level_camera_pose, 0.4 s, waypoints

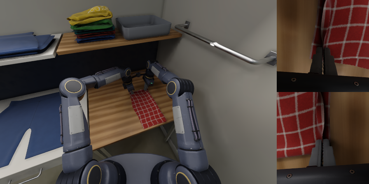R 60 600 592, -18 98 -7, -34 1 94, 2. L -53 601 552, 18 98 7, 33 0 -94, 2. Base. Head 0 47. Camera 1382, 0 73 68, 100 0 0
R515650398482598493466501594002 L487650388518598507533500406002 B500500500 E500500

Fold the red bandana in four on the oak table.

R515650399482598492466502594020 L487650389518598505533499406020
